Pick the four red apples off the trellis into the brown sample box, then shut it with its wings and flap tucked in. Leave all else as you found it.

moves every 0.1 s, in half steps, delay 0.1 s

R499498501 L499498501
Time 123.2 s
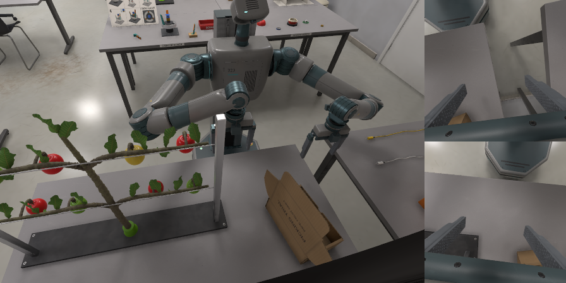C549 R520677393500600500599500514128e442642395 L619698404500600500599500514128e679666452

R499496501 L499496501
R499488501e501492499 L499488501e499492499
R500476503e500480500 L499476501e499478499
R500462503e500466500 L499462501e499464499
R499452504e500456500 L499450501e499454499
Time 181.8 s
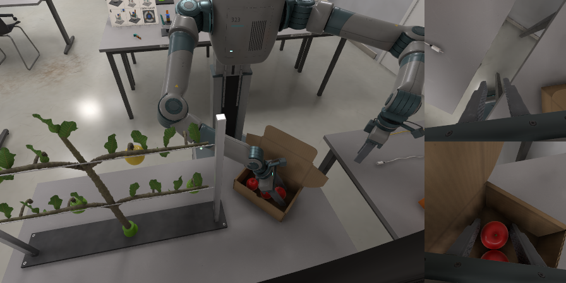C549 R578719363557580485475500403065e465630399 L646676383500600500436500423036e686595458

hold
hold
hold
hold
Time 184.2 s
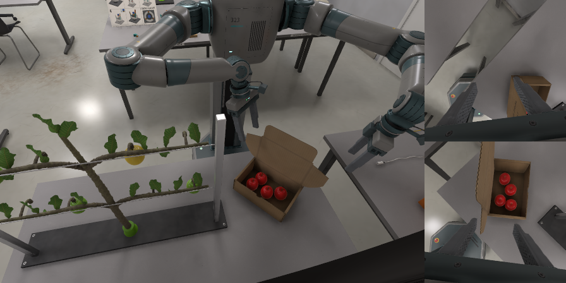C549 R539660404525596484432505427080e440587396 L625663369485599508453500412080e673592441

R529520612512530517500 L471510484505488510500e478508480
R521532586510526512500 L478520491504490507500e481514482
R512526552507516510500 L487518496503492506500e488508489
R504516528 Le491512492
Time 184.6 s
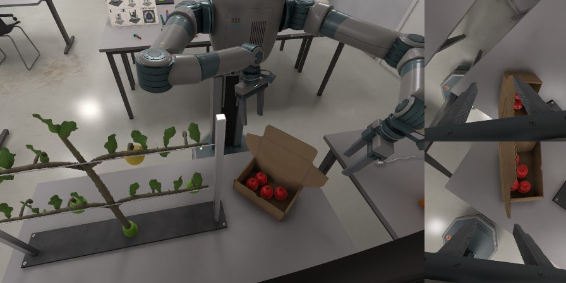C549 R544662423513598486420503440080e462586391 L620663366479597509459500409080e669593437

hold
L496498502
hold
hold
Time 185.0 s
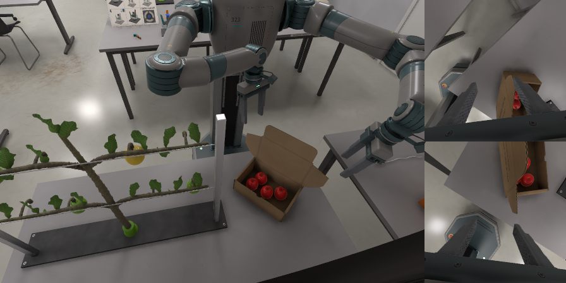C549 R545664427510599488418502443080e467587390 L619665366477597510461500408080e669594437

hold
hold
L494496500
hold
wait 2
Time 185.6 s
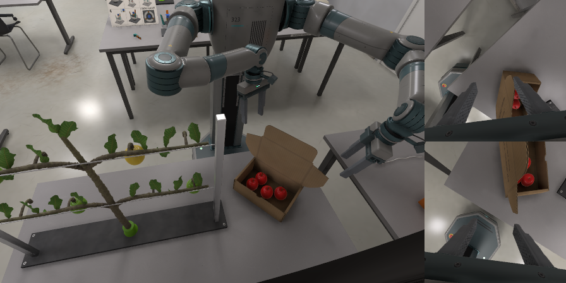C549 R545664427510599488418502443080e467588390 L619665365477597509461500408080e669594437

hold
R498524496 L494522503499502499500
R500546492 L490546505
R500560489 L486558506
R500556486 L483554503499500499500
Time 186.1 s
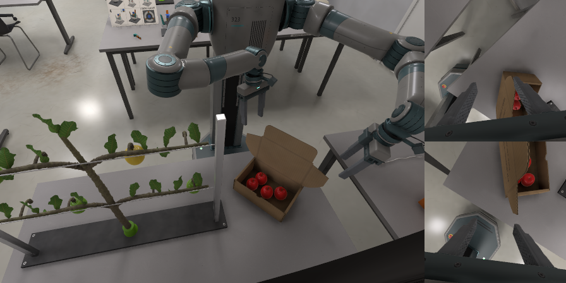C549 R545667426510599488418502443080e466590390 L618668365478597509460500408080e669596437

R504540481 L479540505
R506524479 L473524508
R505512486
R503504491 L486504506
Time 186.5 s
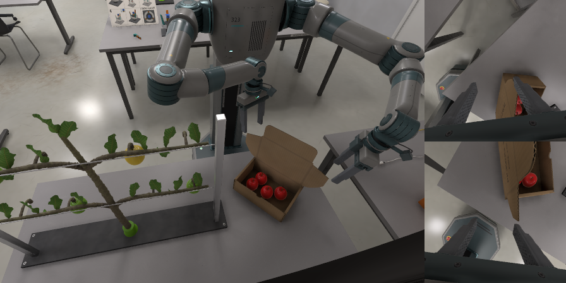C549 R546675423510599488418502443080e465596391 L615676366478597509460500408080e667600436

R497502492 L489500498
R491500489 L486500492500502500500
R487500485499498499500 L483500486500504500500
R484500482499496499500 L481500485500506500500e475498480
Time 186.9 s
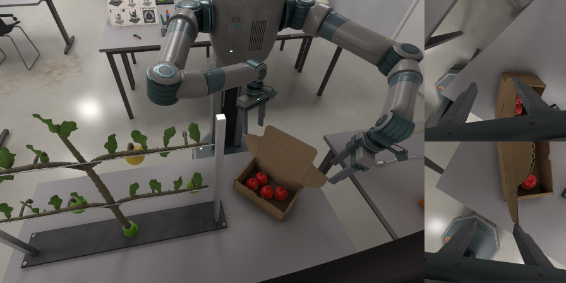C549 R546676421510599488418502443080e464597391 L613676366478597509460499408080e666601435

R484500479499492499500 L480500484500508500500
R482500478499486499500 L478498482500512500500
R481500474497480497500 L474498478500520503500
R481500468494474495500 L467498477502526504500
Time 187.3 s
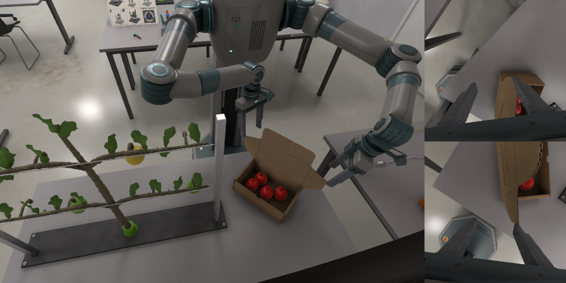C549 R543676418511599488420502440080e460596391 L611677363479597510457500410080e663600432

R484500455490476493500e445490509 L454498479503524506500
R491500445487482491500e449494510 L439498487504520507500
R503502435484486488500e458498510 L428500498506516508500
R516502433484488488500e466502507 L425500507506514508500
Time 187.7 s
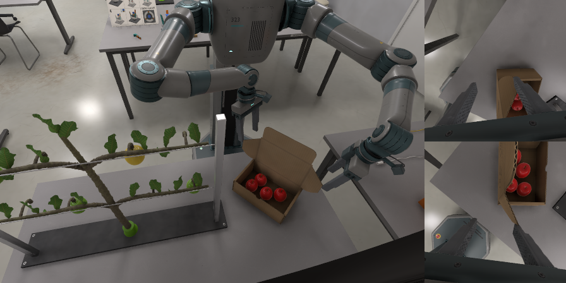C549 R540676412515598486427501431080e452595393 L605677358478597513447499415080e656601427

R532500437487488488500 L429498521506512508500
R541500445488486489500 L436498530504512507500
R538500459493486493500 L450498533504512504500
R534498472496488496495 L464498530503512503494
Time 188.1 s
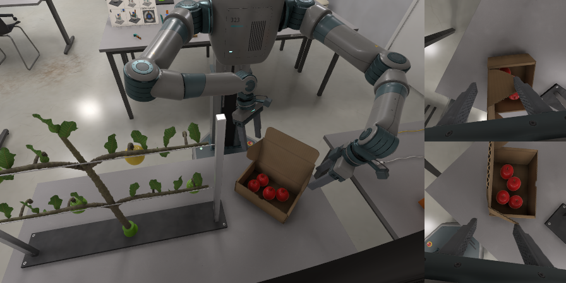C549 R544677401522596480432500427080e449595393 L594677360475595518441500419080e650603424

R529498481 L473498526501510501500
R526498484499496499485 L477498525500506500487
R527498489 L480498528e503500503
R527498492499498499485 L484498529500500500485e504498501
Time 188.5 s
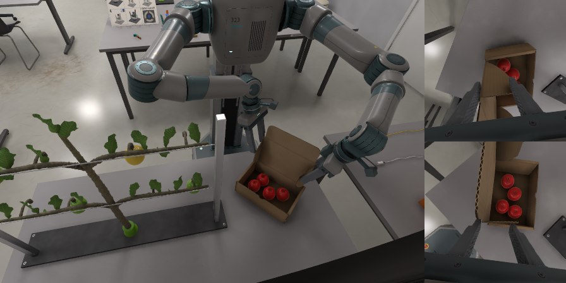C549 R549677397524595480436500423061e452595393 L589677364476595520437500423061e650603423

R524498503 L494498527e510500507
R520498508499500499482 L501500523501500501482e509498505
R513498512 L508500518e507500504
R510500512500500500490 L508498515500500500490e506500503
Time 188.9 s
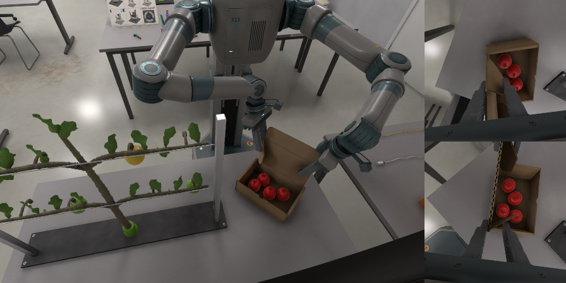C549 R553677396525595480436500423028e455596392 L587677368476595520437500423028e652603425

R507500510500500500490 L506498511500500500490
R504500507500500500491 L503498508500500500491
R503500506500500500491 L502498507500500500491
R502500507500500500492 L502498507500500500491
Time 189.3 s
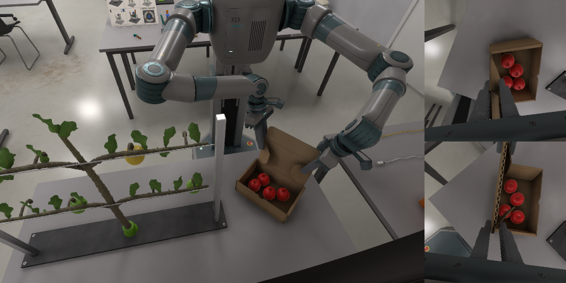C549 R554677398525595479436500423016e457596392 L589677370475595520437500423009e654602426

R500498506500500500495 L502498504
hold
hold
R499498501500498500500
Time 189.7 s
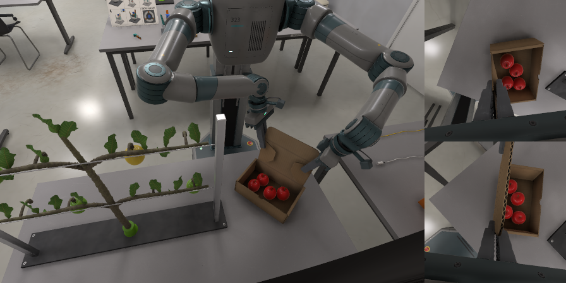C549 R555677398525595479436500423005e458596392 L589677370475595520437500422006e655603426

R499498501500498500490
hold
hold
hold
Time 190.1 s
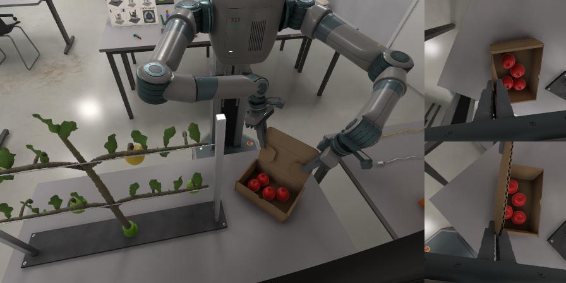C549 R555677398525595479436500423004e458596392 L589677370475595520438500422006e655603426

R487498496 L495498490500504500500
R474498490500496500538 L492496476501506501535
R459494494e456490509 L500492462
R449488505500498500540e449484510 L510486454501504501540
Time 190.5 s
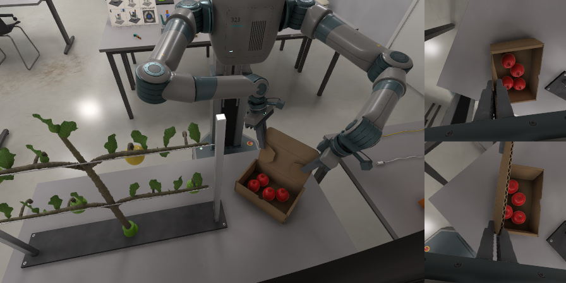C549 R554677397524595480436500423022e456596392 L589677369475595520437500422015e653603425

R446468523500498500523e451474512 L528472455499502501523
R450444536499500501518e459458508 L547462462497500503525
R471412534497500509500e499430501 L564478478493494507500
R502390524493500516500e544406491 L571506498488490513500
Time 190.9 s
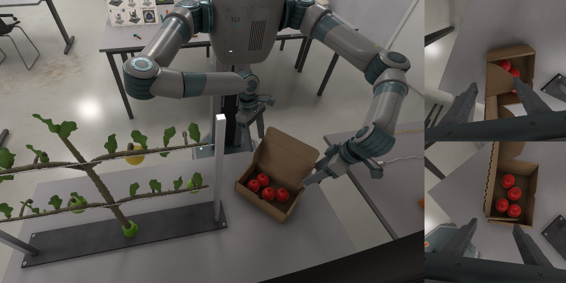C549 R545673399525595480437500422080e448592394 L592674361474594521436500423080e649601423

R548388504492502523500e603396484 L557550526482486519500
R592402490490502526500e657402485 L533584555480484522460
R614418486491502527500 L497600585480486525460
R620428489491502524500 L467598600483488527460
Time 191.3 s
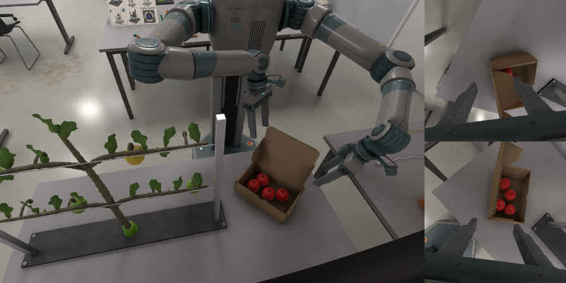C549 R550656401515596476437491423080e461577392 L601679363465593512441488420075e662606432

R612436492491502522500 L439588610485490527460
R600444495492502517500 L420578612488492527465e547568579
R586460493493502516500 L411568601490494526500e529562563
R573476489493502516500 L411556581491494524500e514556546
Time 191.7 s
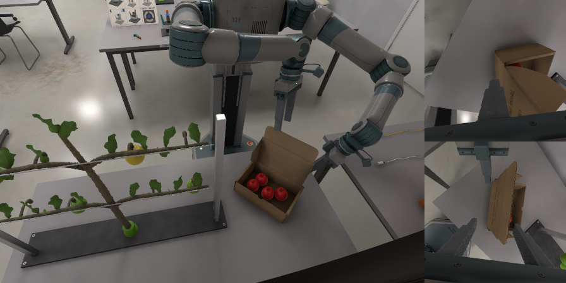C549 R569646398502596471438479424080e487566393 L595695379452588501449473418000e674618448

R557494482493500513500 L417544557492496520500
R543506480493500510500 L428532534493496516500
R525508485 L450518519495496511500
L471508508497498506500
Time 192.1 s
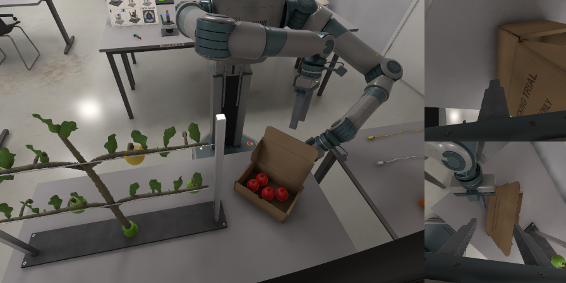C549 R580644396494595469440471425080e503564396 L581703390442581495455463419000e675626454

L487500505
hold
hold
R497498503500500500500
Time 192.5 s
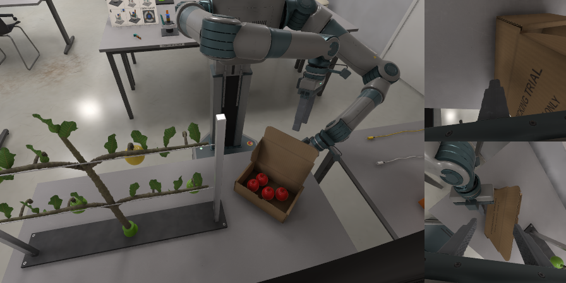C549 R581644395493594467440470426080e505565397 L578704391440580494457461419000e675628454

R496506499500498500500 L494502495500498500500
R491518489501496499500 L485506481500494500500
R490528485 L479510472500492500500
R488534486 L479510472
R491528492501498499500 L484508479
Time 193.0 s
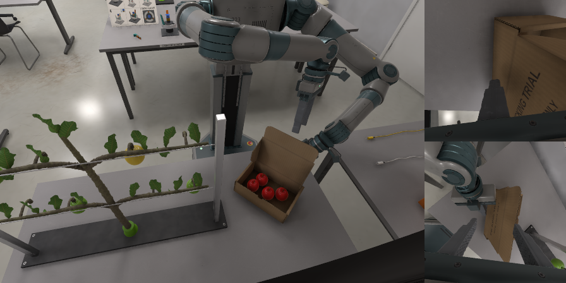C549 R581647394494594468441471425080e504566396 L577705388440580493459461418000e673629453

hold
R494504497503500497500
R488502489508500494500
R481500479512500490500
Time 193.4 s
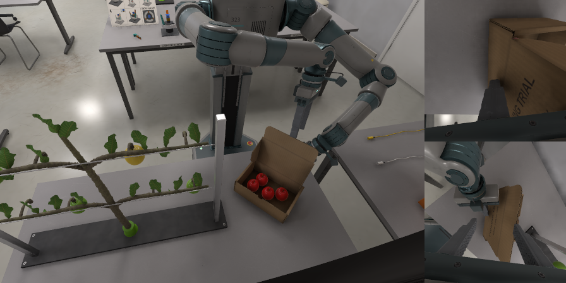C549 R580650392494595468441471424080e503568395 L575706386440580492460461417000e671630451

R476500473517500488500
R474500470517500488500
R472500468518500487500 L497498500
R475504471515500487500
